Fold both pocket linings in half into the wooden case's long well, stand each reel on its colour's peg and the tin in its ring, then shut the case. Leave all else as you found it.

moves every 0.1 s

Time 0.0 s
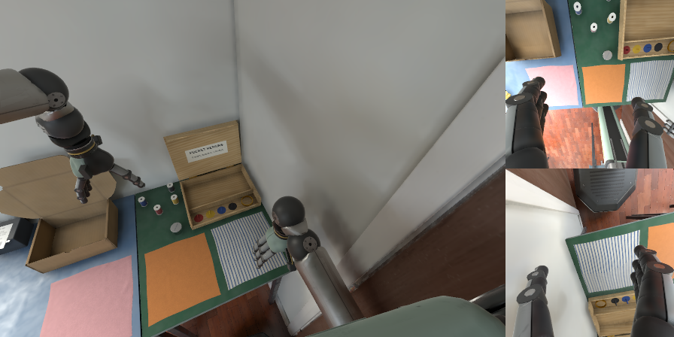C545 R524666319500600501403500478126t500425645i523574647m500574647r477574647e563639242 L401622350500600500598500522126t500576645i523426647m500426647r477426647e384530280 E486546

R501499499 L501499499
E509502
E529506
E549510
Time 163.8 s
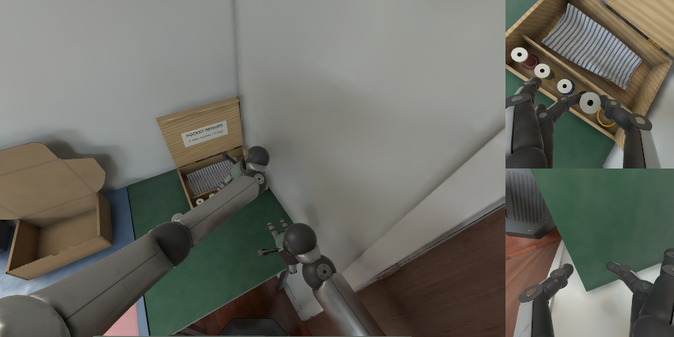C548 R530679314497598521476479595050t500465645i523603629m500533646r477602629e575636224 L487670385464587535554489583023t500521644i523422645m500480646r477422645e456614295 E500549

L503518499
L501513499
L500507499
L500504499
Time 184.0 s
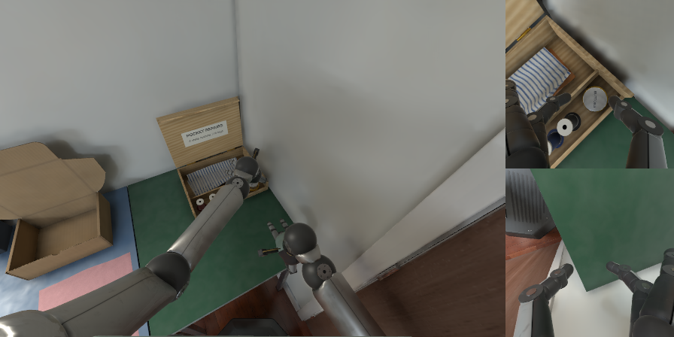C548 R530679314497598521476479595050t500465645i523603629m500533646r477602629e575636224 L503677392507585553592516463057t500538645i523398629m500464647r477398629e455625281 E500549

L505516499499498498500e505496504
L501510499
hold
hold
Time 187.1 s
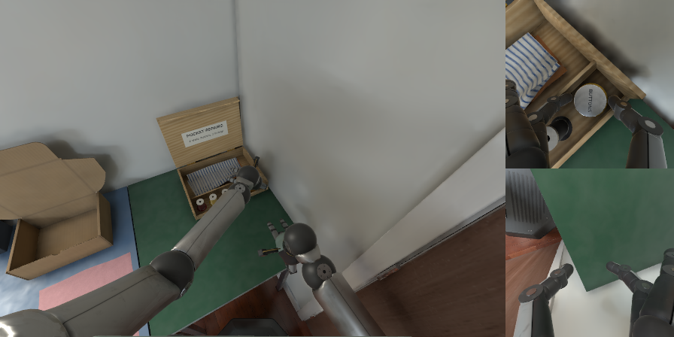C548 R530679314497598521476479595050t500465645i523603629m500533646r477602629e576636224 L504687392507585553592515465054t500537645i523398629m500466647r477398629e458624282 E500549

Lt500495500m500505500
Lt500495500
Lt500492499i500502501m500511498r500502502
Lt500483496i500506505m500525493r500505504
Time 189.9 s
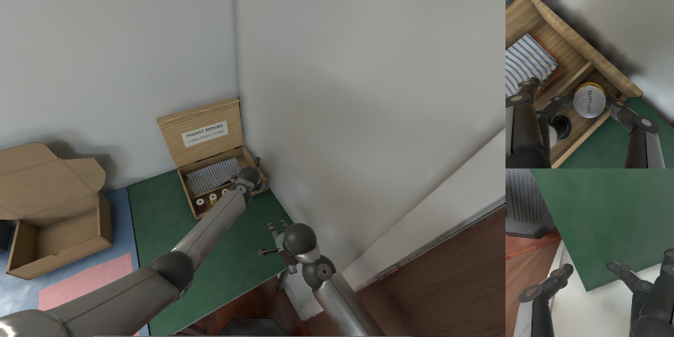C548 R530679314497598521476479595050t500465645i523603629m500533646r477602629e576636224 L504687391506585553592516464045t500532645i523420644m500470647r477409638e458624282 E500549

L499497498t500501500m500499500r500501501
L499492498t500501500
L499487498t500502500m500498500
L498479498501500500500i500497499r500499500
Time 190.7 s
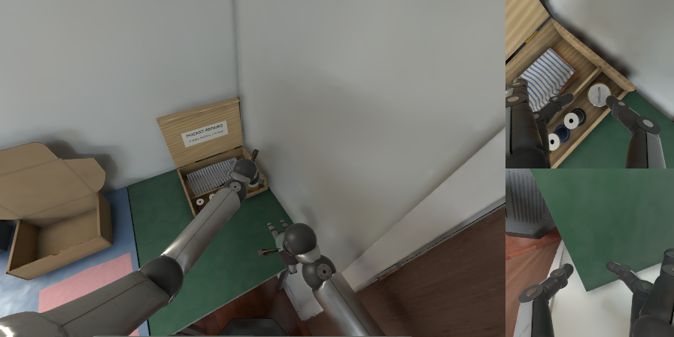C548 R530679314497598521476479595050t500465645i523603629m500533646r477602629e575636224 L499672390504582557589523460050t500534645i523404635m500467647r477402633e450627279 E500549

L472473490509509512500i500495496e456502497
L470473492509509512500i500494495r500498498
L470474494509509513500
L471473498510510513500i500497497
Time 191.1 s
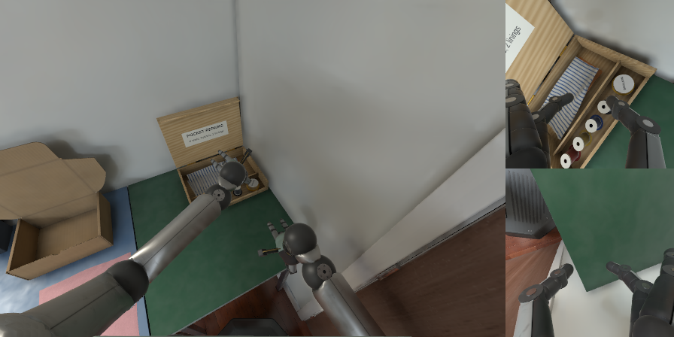C548 R530679314497598521476479595050t500465645i523603629m500533646r477602629e576636224 L487661387498573568576545454050t500535645i523399631m500467647r477398630e430626279 E500549

L471473502510509513500
L472474506509509513500
L472473509509509513500i500497497
L472473510509510513500
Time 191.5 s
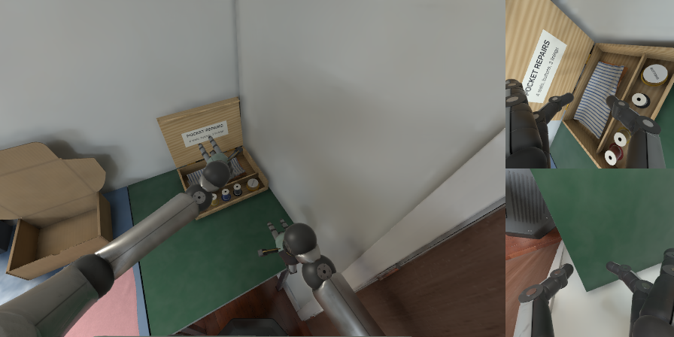C548 R530679314497598521476479595050t500465645i523603629m500533646r477602629e576636224 L474649390495562578559565452050t500535645i523400632m500467647r477398629e414621281 E500549

L472474510509510513500e467482503
L471474510510509513500
L472473510510509512500
L472473510510509513500
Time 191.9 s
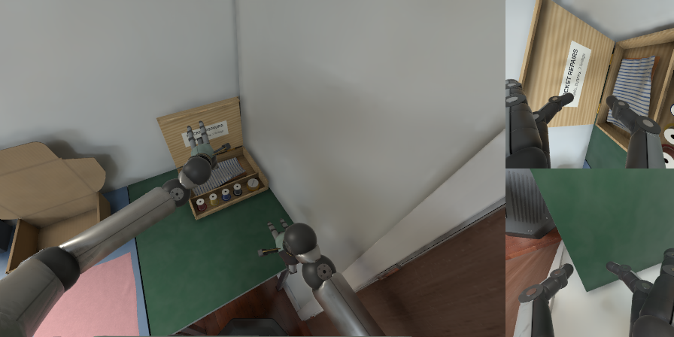C548 R530679314498598521476479595050t500465645i523603629m500533646r477602629e576636224 L462637395496549587538581456050t500535645i523400631m500467647r477398629e400612281 E500549

L471473510510509513500
L472474510509509512500
L471473510509510513500
L472474510509509513500
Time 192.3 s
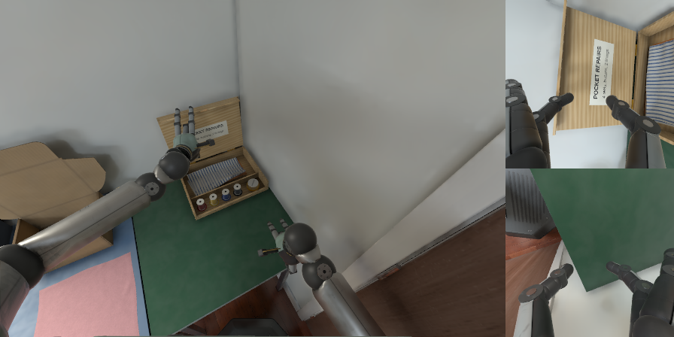C548 R530679314498598521476479595050t500465645i523603629m500533646r477602629e576636224 L449625401500536593515592465050t500535645i523400631m500467647r477398629e388604279 E500549

L475476509509508511500
L482482506507507508500e484483497
L489488504504504506500
L495494501502502503500
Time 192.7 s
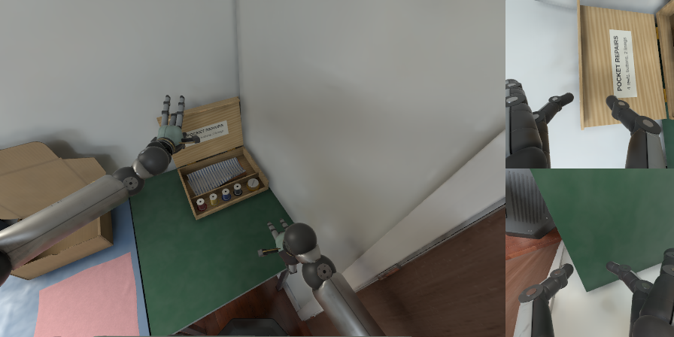C548 R530679314498598521476479595050t500465645i523603629m500533646r477602629e576636224 L441617404505526596499596474050t500535645i523400631m500467647r477398629e381596278 E500549

hold
hold
L501498499
Lt500498500i500497498m500502500
L501499502t500495500m500506500
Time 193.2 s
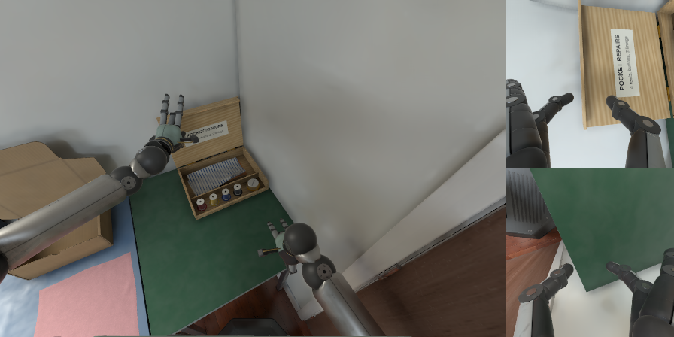C548 R530679314498598521476479595050t500465645i523603629m500533646r477602629e576636224 L440617404506526596498597474049t500534645i523399631m500468647r477398629e381596277 E500549

L501499506t500491500m500509500
L502499511t500489500m500511500
L502500515t500488500m500511500
L502501517t500488500m500512500
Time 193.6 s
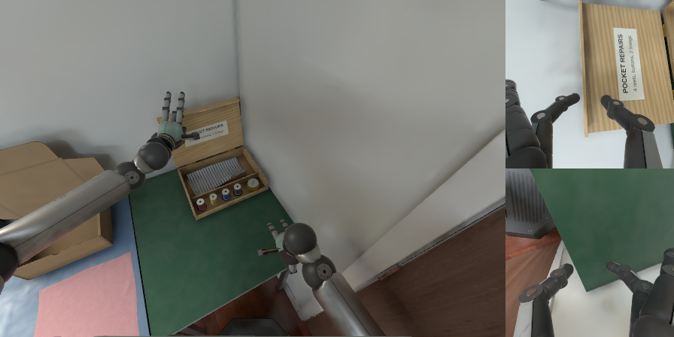C548 R530679314498598521476479595050t500465645i523603629m500533646r477602629e576636224 L440617409506526596498597474028t500524645i523398629m500479647r477398629e384597280 E500549

L502500519t500488500m500511500
L502499519t500492498i500502502m500512496r500501501
L502500518t500499500i500499500m500502500r500499500
L501499516t500498500m500499500
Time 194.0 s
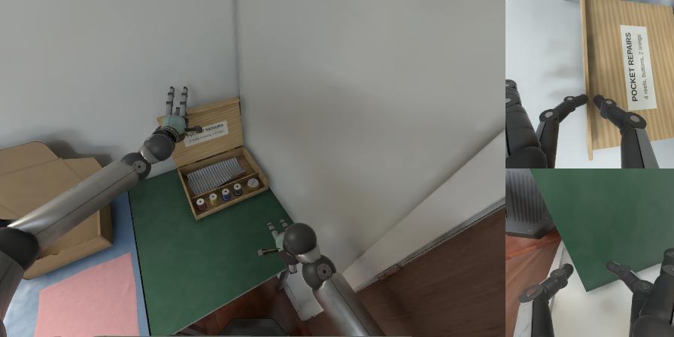C548 R530679314498598521476479595050t500465645i523603629m500533646r477602629e576636224 L441617418506525597499597475007t500514644i523398630m500489645r477398629e389598286 E500549

L501502513t500495499i500501500m500506498r500501501
L501500509t500494498i500502502m500510496r500503502
L501499503t500494498i500503502m500511496r500502502
Lt500495498i500502501m500511496r500502502
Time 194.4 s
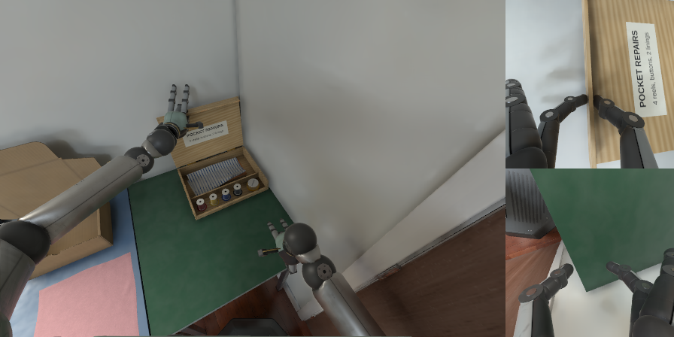C548 R530679314498598521476479595050t500465645i523603629m500533646r477602629e576636224 L441618422506526596499597475003t500511644i523401632m500491645r477402633e391598288 E500549

L501500499t500494498i500503502m500511496r500501501
Lt500493497i500506505m500512495r500502502
Lt500492497i500506505m500513495r500503503
Li500507505m500515494r500504503
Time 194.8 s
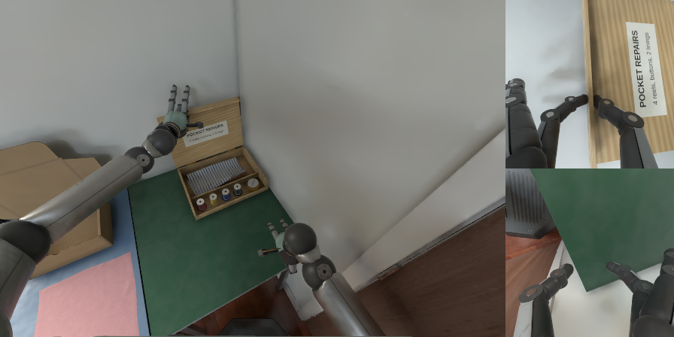C548 R530679314498598521476479595050t500465645i523603629m500533646r477602629e576636224 L441618423506526596499597475002t500511644i523406636m500491645r477404635e391598288 E500549

Lt500491496m500516493r500504503
L502500497t500490496i500504503m500517492r500503502
L503500494t500491496i500506503m500515493r500502501
L506501489501500500500t500493497i500505503m500514494r500501501
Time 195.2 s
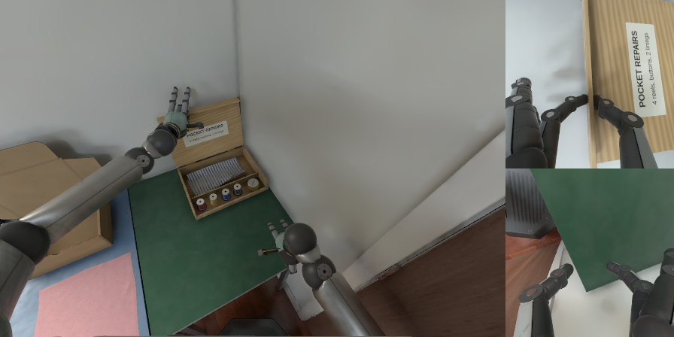C548 R530679314498598521476479595050t500465645i523603629m500533646r477602629e576636224 L442618422506525597499597475001t500510644i523412640m500491645r477411640e391598288 E500549

L508502484502500500500i500502501m500512495e496501494
L511502479502500500500t500494497i500504502r500499499
L512504477503500500500t500495498m500511496
L512505476504500500500m500510496
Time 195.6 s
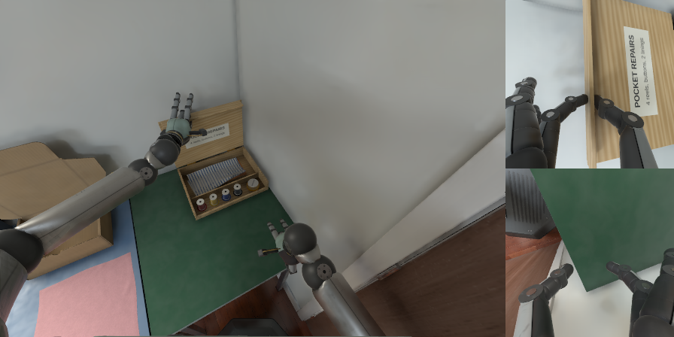C548 R530679314498598521476479595050t500465645i523603629m500533646r477602629e576636224 L445618414506521597499598479002t500511644i523417643m500491645r477414642e389600284 E500549

L512506476503500500500t500495498i500503501
L510505481502500500500i500503501m500509496
L507504488502500500500t500495498i500503501
L504503493i500502501
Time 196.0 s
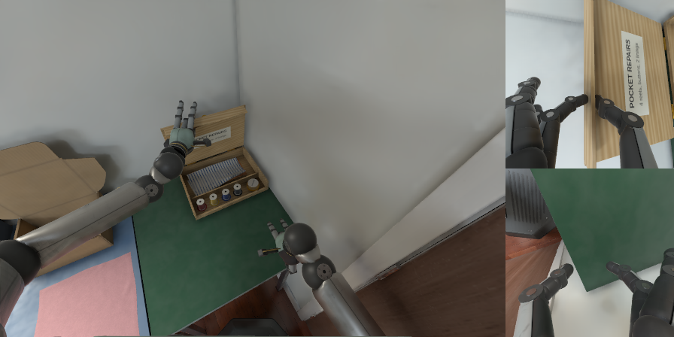C548 R530679314498598521476479595050t500465645i523603629m500533646r477602629e576636224 L449620406507517598499598483003t500511644i523421644m500491645r477416643e389603281 E500549

hold
Lt500493497m500511496
Lm500512495
Lt500495498m500509497r500496498
L502501497t500498499m500503499r500499499
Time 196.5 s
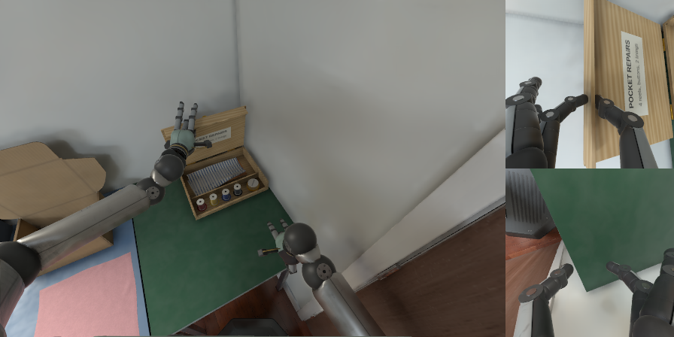C548 R530679314498598521476479595050t500465645i523603629m500533646r477602629e576636224 L450620406507517598499599483003t500511644i523422645m500491645r477415643e389603280 E500549

L504502493t500501500m500499500r500501500
L506504487r500501501
L508505483t500501500e500503496
L510507480t500502500m500500499e500504496
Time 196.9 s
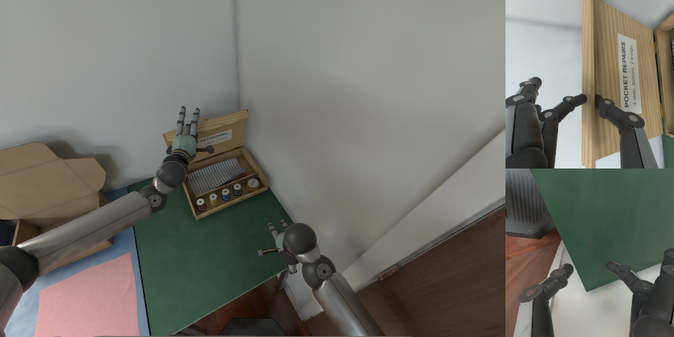C548 R530679314498598521476479595050t500465645i523603629m500533646r477602629e576636224 L452622400507517598499599483007t500513644i523422645m500488646r477416643e388604278 E500549

L512508478t500505500i500495498m500498500r500498499e502506495
L512510477499499500500t500508500i500489494m500493500r500492495
L513513476498499500500t500511500i500486492m500487501r500488491
L514516475498500500500t500513500i500487491m500487501r500491494
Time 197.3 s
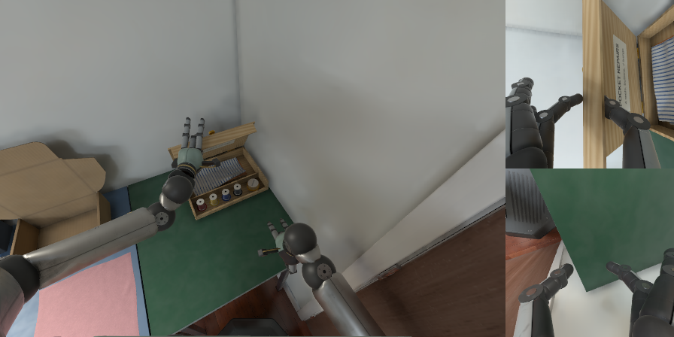C548 R530679314498598521476479595050t500465645i523603629m500533646r477602629e576636224 L458628390506519598499598481025t500521645i523411639m500479646r477409638e389607275 E500549

L514517475498500501500t500516500i500487491m500487501r500489491
L514520476498500501500t500518499i500490492m500489500
L513523477498500500500t500519498i500493494m500488500r500494495
L512525478497500500500t500519498i500496497m500488500r500496497e508510494
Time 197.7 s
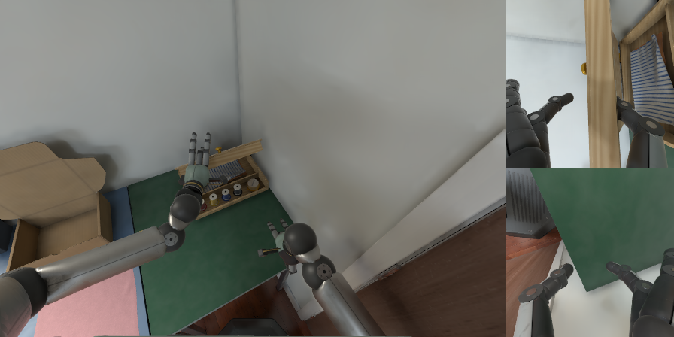C548 R530679314498598521476479595050t500465645i523603629m500533646r477602629e576636224 L463638380506523597499597477059t500542644i523399631m500466647r477399631e392613271 E500549

L511527480497500500500t500515498e509510495
L510530482498500500500i500499499r500499499e510511494
L509530485498500500500t500504500
L508530488497500500500t500499501
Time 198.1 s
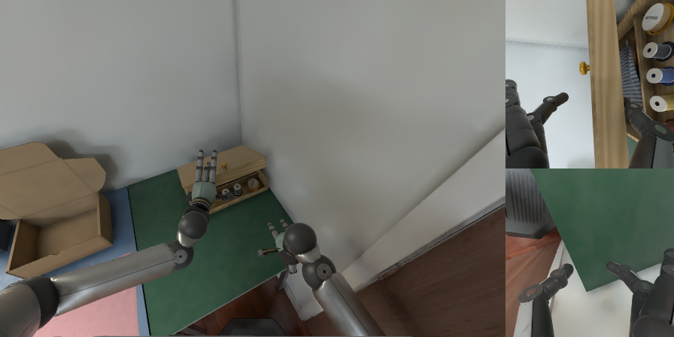C548 R530679314498598521476479595050t500465645i523603629m500533646r477602629e576636224 L467651373506526596498596474078t500554643i523398630m500459647r477399631e396617268 E500549

L506530490497500500500t500496501r500498498
L505530492497500500500t500493502
L504529494t500492502
L503527496498500501500t500491501e510506500
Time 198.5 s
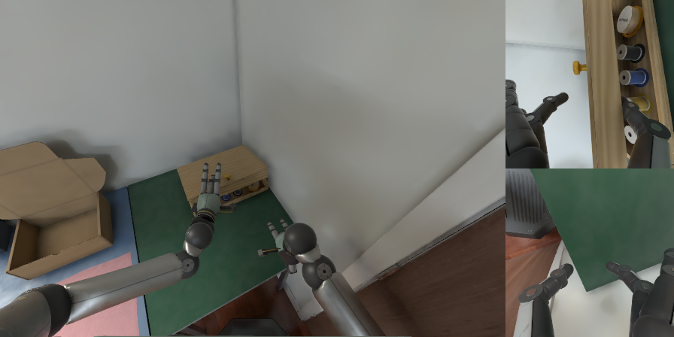C548 R530679314498598521476479595050t500465645i523603629m500533646r477602629e576636224 L469665370506530595498595470073t500549645i523398629m500459647r477399631e400621266 E500549

L502525497t500491501e508504501
L502523498498500500500t500492500
L501520498t500493500
L502513496498500500500
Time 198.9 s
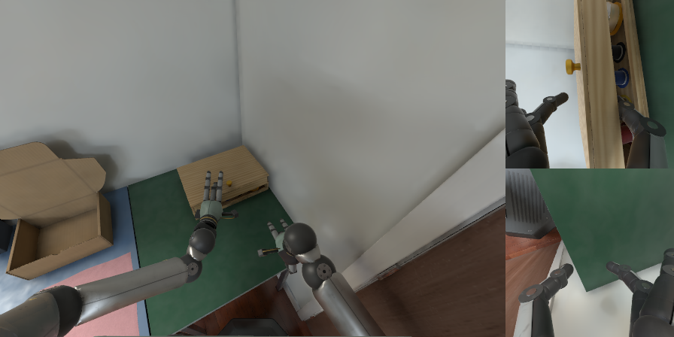C548 R530679314498598521476479595050t500465645i523603629m500533646r477602629e576636224 L469675369506532595498595468066t500542645i523398629m500459647r477399631e404623265 E500549

L504508493t500496500
L504505491
L504504491499500500500
L504503492t500498500
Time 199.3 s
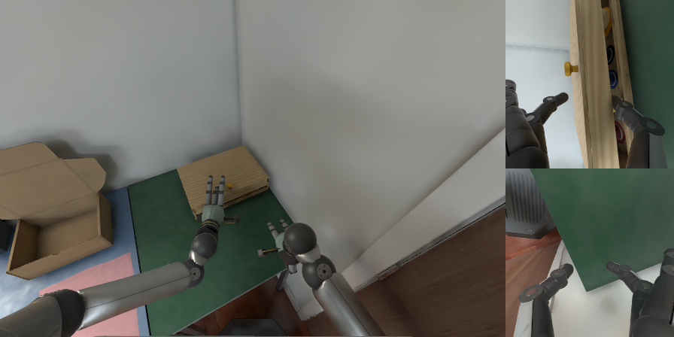C548 R530679314498598521476479595050t500465645i523603629m500533646r477602629e576636224 L471678366506534594498594466064t500541645i523398629m500459647r477399631e405625264 E500549

L504502494t500499500
L503502495
L502503496
L501503497t500499500
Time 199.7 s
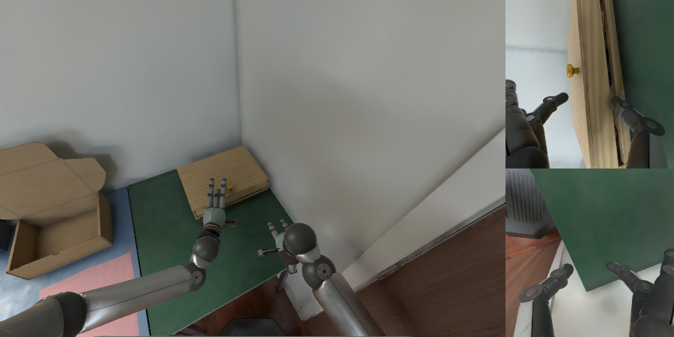C548 R530679314498598521476479595050t500465645i523603629m500533646r477602629e576636224 L472679364506534594498594466065t500541645i523398629m500459647r477399631e406626263 E500549

L500503499t500499500
L500503499t500501500
L500503498
L501504498
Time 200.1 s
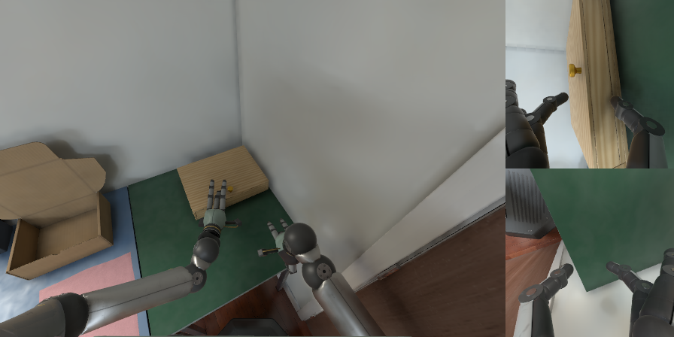C548 R530679314498598521476479595050t500465645i523603629m500533646r477602629e576636224 L472681364506534594498594466065t500541645i523398629m500459647r477399631e407626263 E500549

L501504498
L501502497t500501500
L503500494
L505494487499500500500t500501500
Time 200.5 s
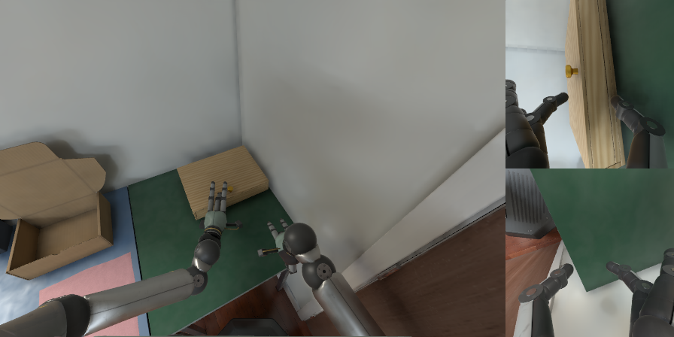C548 R530679314498598521476479595050t500465645i523603629m500533646r477602629e576636224 L473682362506534594498594466065t500542645i523398629m500459647r477399631e408627262 E500549

L506487480497500500500e493498496
L506476474495500500500e487495495
L505465469493500501500e484494493
L504461467492500501500e486495492
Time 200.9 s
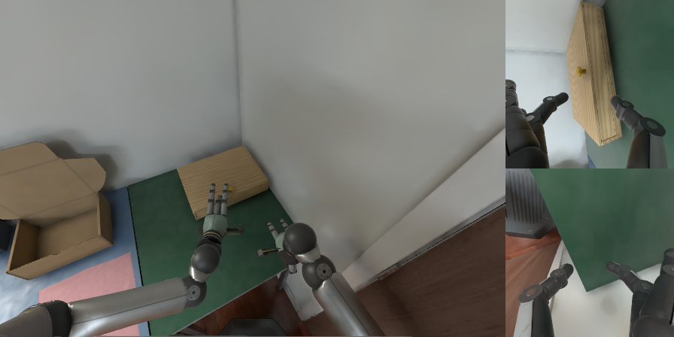C548 R530679314498598521476479595050t500465645i523603629m500533646r477602629e576636224 L475670351506542590497591458066t500542645i523398629m500459647r477399631e403625259 E500549

L503462469492499500500e491497493
L503471476494499500500
L502482485496500501500
L501491493
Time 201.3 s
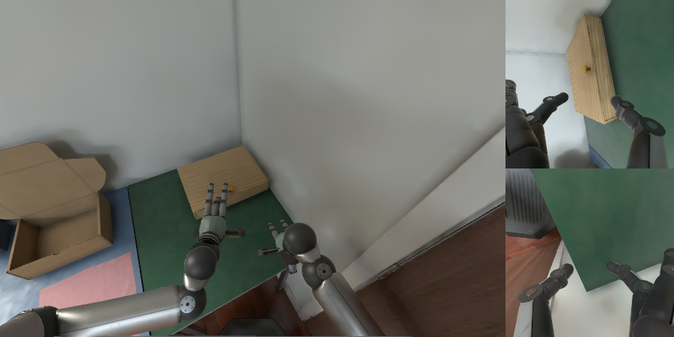C548 R530679314498598521476479595050t500465645i523603629m500533646r477602629e576636224 L476660342506550586497587450066t500542645i523398629m500459647r477399631e400624257 E500549

hold
hold
hold
hold
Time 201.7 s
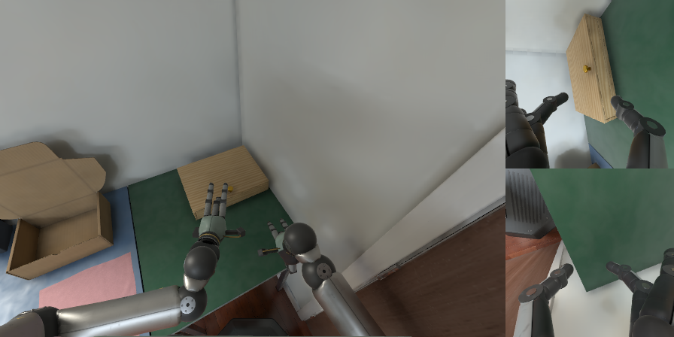C548 R530679314498598521476479595050t500465645i523603629m500533646r477602629e576636224 L476660342506550587497587450066t500542645i523398629m500459647r477399631e400624257 E500549

L501499499
hold
L501499499
hold
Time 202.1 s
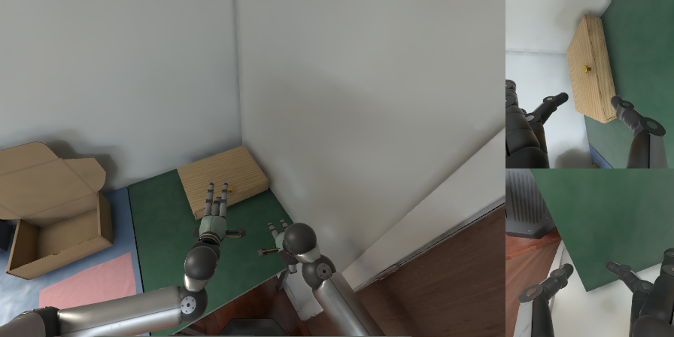C548 R530679314498598521476479595050t500465645i523603629m500533646r477602629e576636224 L476660342506550587497587450066t500542645i523398629m500459647r477399631e401624257 E500549

hold
hold
hold
hold
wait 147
done
